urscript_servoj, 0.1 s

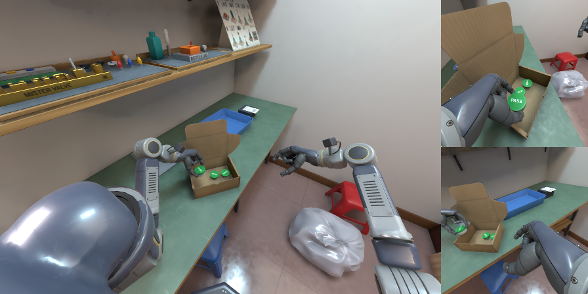R joints 9 59 -37 59 79 -77 4, 566 55 190, -45 55 -70, 78 63 0, 41, tips 15 8 124, 15 85 126, 7 43 75, -10 40 66, -21 39 60. L joints 68 25 -25 109 52 -101 2, 421 346 131, 7 -48 -88, -99 -17 2, 25, tips 15 -19 124, 14 -74 125, 6 -44 63, -10 -42 56, -22 -41 51. Torso joints 557. Base. Head 31 40. Camera 106 45 627, 65 40 -65, 52 -85 0
servoj([0.1603, 1.0351, -0.6386, 1.0364, 1.3834, -1.3465, 0.0635]) # right
rq_move(146) # right
set_thumb([0.015, 0.008, 0.124]) # right
set_index([0.015, 0.085, 0.126]) # right
set_middle([0.007, 0.043, 0.075]) # right
set_ring([-0.010, 0.040, 0.066]) # right
set_little([-0.021, 0.039, 0.060]) # right
servoj([1.1848, 0.4370, -0.4401, 1.8983, 0.9015, -1.7601, 0.0308]) # left
rq_move(188) # left
set_thumb([0.015, -0.019, 0.124]) # left
set_index([0.014, -0.074, 0.125]) # left
set_middle([0.006, -0.044, 0.063]) # left
set_ring([-0.010, -0.042, 0.056]) # left
set_little([-0.022, -0.041, 0.051]) # left
set_torso([0.557])
set_base([0.000, 0.000, 0.0000])
set_head([0.5484, 0.7061])

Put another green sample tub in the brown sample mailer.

set_middle([0.007, 0.043, 0.074]) # right
servoj([1.0986, 0.4973, -0.5193, 1.8120, 0.9542, -1.6974, 0.0107]) # left
rq_move(227) # left
set_thumb([0.015, -0.034, 0.121]) # left
set_index([0.016, -0.059, 0.122]) # left
set_middle([0.006, -0.045, 0.062]) # left
set_little([-0.021, -0.041, 0.051]) # left
set_base([0.000, 0.000, -0.0001])
